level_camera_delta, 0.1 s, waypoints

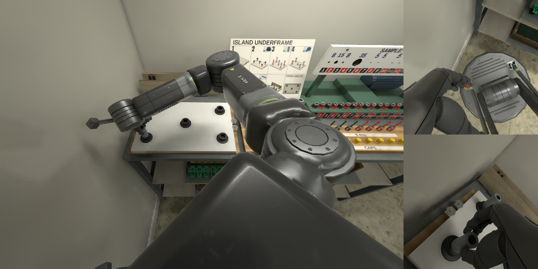R -242 498 382, -1 100 3, -26 -3 97, 20, tips 15 29 124, 24 64 125, 6 64 125, -10 43 56, -22 42 51. L -176 628 -105, 68 71 -17, 56 -66 -51, 96, tips 15 12 123, 21 -106 124, 4 -106 125, -13 -107 122, -28 -104 102. Base. Head -46 54. Camera 1417, 1 81 58, 100 -1 0

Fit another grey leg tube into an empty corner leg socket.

R500498500500500500502t500499500i500501500m500501500r500500500l501499501 L500500501501500500500 B500500500 E501499
